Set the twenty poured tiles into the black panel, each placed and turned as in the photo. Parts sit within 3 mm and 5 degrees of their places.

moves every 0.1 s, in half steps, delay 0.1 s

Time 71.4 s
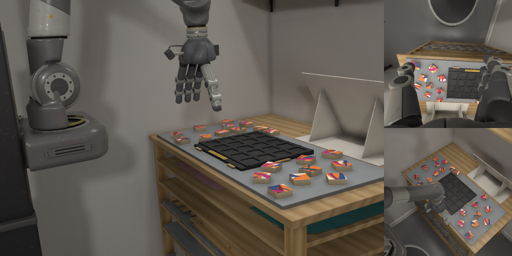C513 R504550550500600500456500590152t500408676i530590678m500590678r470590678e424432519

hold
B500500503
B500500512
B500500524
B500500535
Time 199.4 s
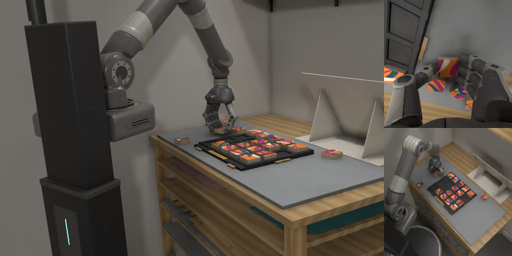C513 R526601681498600502428497569046t500465676i530532678m500534678r470533678e488463620

R530466451501568502500
R533474446502576501500
R535484445502578501500
R533494444502576501500
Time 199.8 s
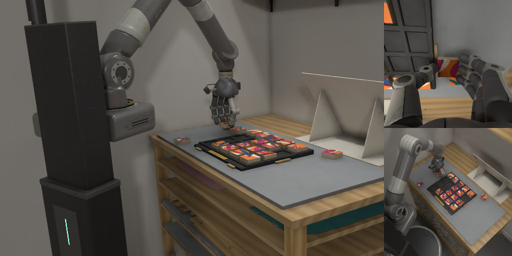C513 R533595671499600505472495596046t500465676i530532678m500534678r470533678e485457615

R533500444502576499500
R533500446502578499500
R531498446502578499500
R533500446501576498500
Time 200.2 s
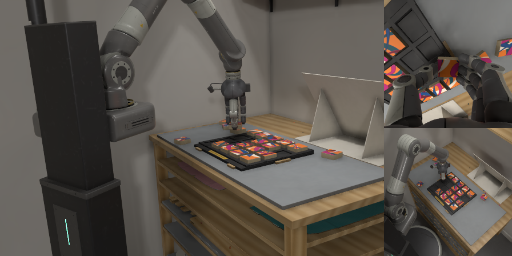C513 R540594658502600507532493595046t500465676i530532678m500534678r470533678e483454613

R533500444501576498500
R533504446501578498500e489500511
R530510449501574498500e492506517
R522518465501550498500e500510515
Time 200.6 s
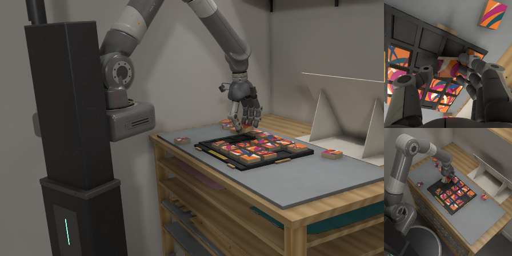C513 R547595647507600506575491565046t500465676i530532678m500534678r470533678e481454613

R511524480499526498500
R502526493
R500524500
R500520500500500500500
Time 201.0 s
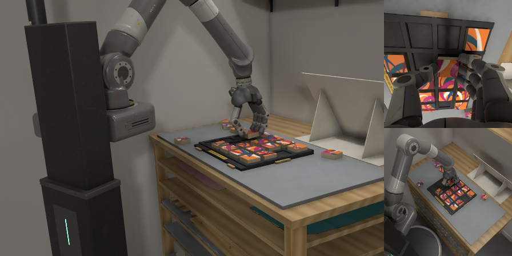C513 R550600642509600504589490544046t500465676i530532678m500534678r470533678e483457616

R500514500
R500508500
hold
hold
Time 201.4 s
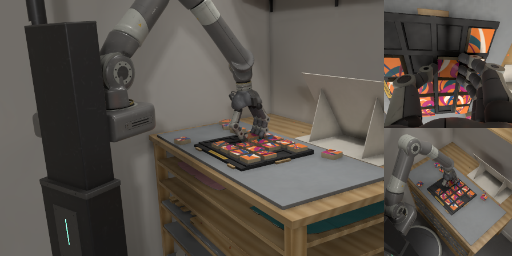C513 R550603642509600504589490544046t500465676i530532678m500534678r470533678e484459617

R500500500
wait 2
Rt500503500i500499500m500498500
Rt500499500i500499500m500499500r500499500
Rt500498500i500502500m500502500r500502500
Rt500498500i500503500m500503500r500503500
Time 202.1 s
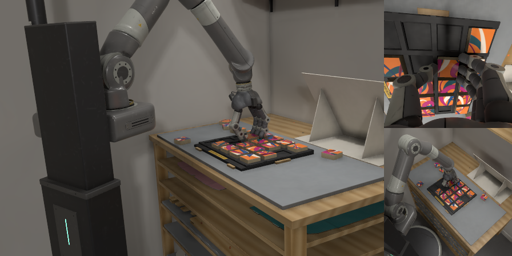C513 R550603642509600504589490544047t500464676i530532678m500534678r470533678e484459617

hold
hold
R500496500
R498486499m500502500
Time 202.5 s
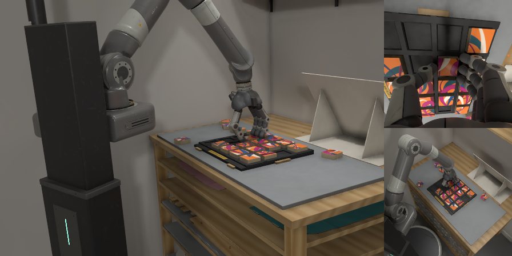C513 R550603642509600504589490544050t500462676i530535678m500536678r470536678e484458617

R497472505500502500500t500497500i500503500m500503500r500502500
R496460516500504500500m500502500
R490464542500508500500i500503500r500502500
R482478579499514502500
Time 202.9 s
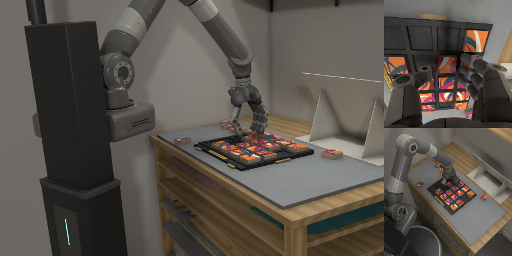C513 R549596645509599504590490541055t500460676i530537678m500538678r470537678e479455618

R476490604499518504500
R476498612499518504500
R475500610499518502500
R475500608499518502500
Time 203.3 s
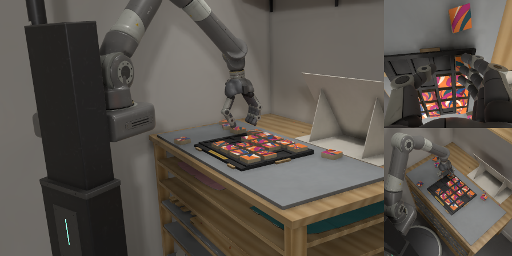C513 R545594664507600502595493531055t500460676i530538678m500538678r470538678e475460627

R473502611499518502500
R475502610501520504500
R477502608501518504500
R476506606501518502500
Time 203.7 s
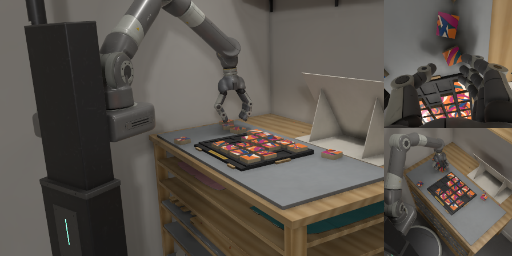C513 R539594692504600500599496514055t500460676i530538678m500538678r470538678e470473642

R480512588501514502500
R487520553502508501500
R495520522502504501500
R502512506
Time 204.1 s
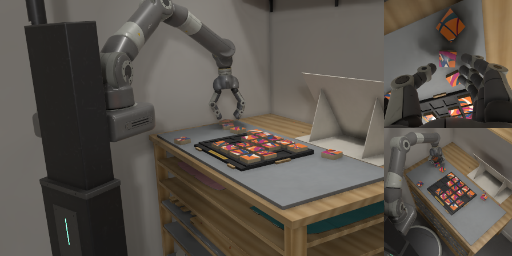C513 R535597708503600499600497505055t500460676i530538678m500538678r470538678e469481648

R502506499502500499500
hold
hold
hold
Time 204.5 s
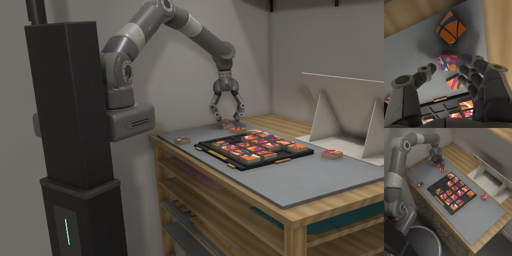C513 R535599708503600500600497505055t500460676i530538678m500538678r470538678e470483649

hold
R500514500
R500530500
R500534500
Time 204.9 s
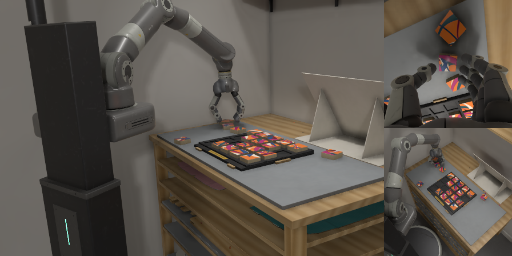C513 R535602708502600500600498505055t500460676i530538678m500538678r470538678e470484650

R500526500
R500516500
R500512500
hold
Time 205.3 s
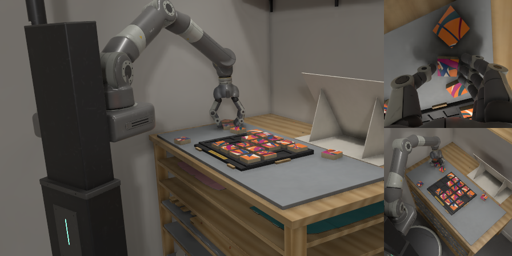C513 R535607708502600500600498505055t500460676i530538678m500538678r470538678e471487651

hold
hold
Rt500505500i500495500m500495500r500495500
hold
Rt500505500i500495500m500495500r500495500
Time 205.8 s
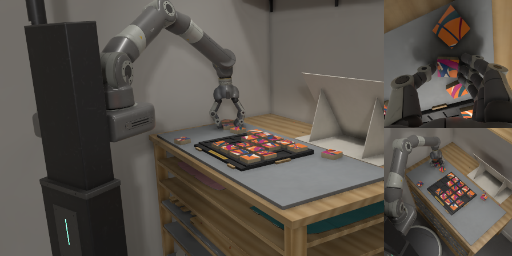C513 R535607708503600500600497505052t500461676i530537678m500537678r470536678e471487650

Rt500501500i500499500m500499500r500499500
Rt500504499i500498499m500498499r500499499
Rt500506498i500498499m500497499r500498499
hold
Rt500506499i500498500m500496500r500498500
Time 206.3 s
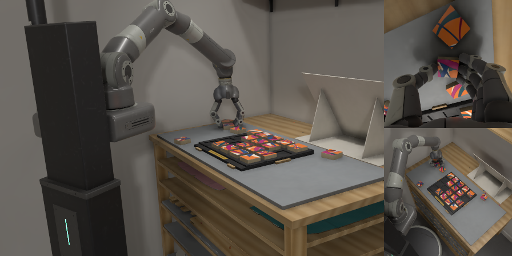C513 R535607708503600500600497505047t500464675i530533678m500534678r470533677e471487650

Ri500497500
Rr500497500
Rm500496499
R500494500
R500484500
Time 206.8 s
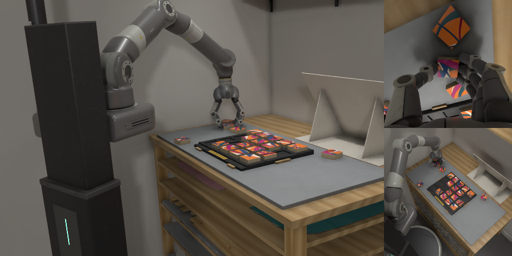C513 R535607708503600500600497505046t500465676i530533678m500534678r470533678e471486650

R500472494
R502464485500498500500
R506460461499490498500
R511462425499482496500
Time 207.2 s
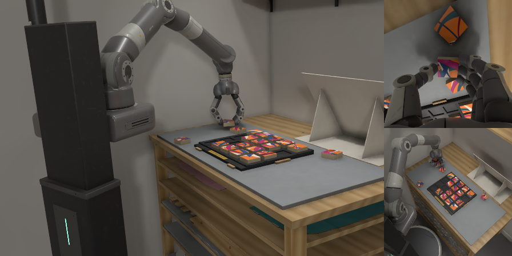C513 R535600706503600500600497507046t500465676i530533678m500534678r470533678e470479647

R515470401501478496500
R517480394501478498500
R518488396499478498500
R516496398499478496500
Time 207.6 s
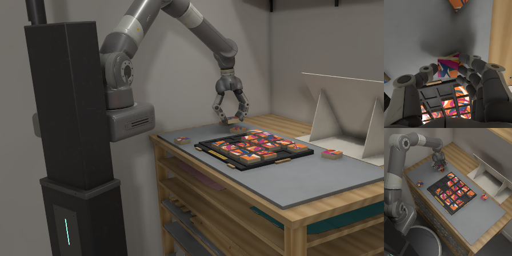C513 R539595684506600502597494523046t500465676i530533678m500534678r470533678e471465634

R514502397501478496500
R516506396501476496500
R515512415499480498500
R509522448498490499500
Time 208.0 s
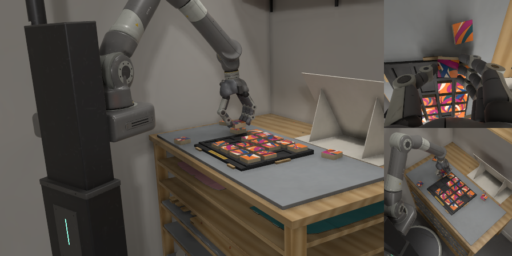C513 R542595664509600504592490539046t500465676i530533678m500534678r470533678e474458625

R503526479498496501500e509508504
R500526494
R501520498
R500516500
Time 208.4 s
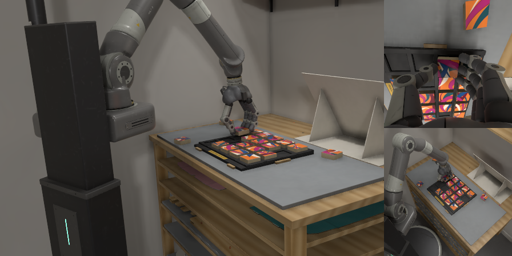C513 R543601657509600504589490544046t500465676i530533678m500534678r470533678e478459624

R498512501
R500506500
R500502500
R500500500501500498500
